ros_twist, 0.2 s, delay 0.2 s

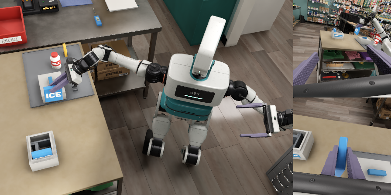R 331 -714 218, 39 -68 -62, -87 -50 0, 22. L 332 219 277, 22 -97 -13, -90 -25 35, 128. Base. Camera 1237 -182 1471, -61 -4 -79, -19 98 10

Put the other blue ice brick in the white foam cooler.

right_twist: {linear: {x: 0.240, y: 0.012, z: -0.001}, angular: {x: -0.05, y: -0.02, z: 0.00}}
right_gripper: {position: 0.000}
left_twist: {linear: {x: 0.000, y: 0.000, z: 0.000}, angular: {x: 0.00, y: 0.00, z: 0.00}}
left_gripper: {position: 0.128}
cmd_vel: {linear: {x: 0.000, y: 0.000}, angular: {z: 0.00}}
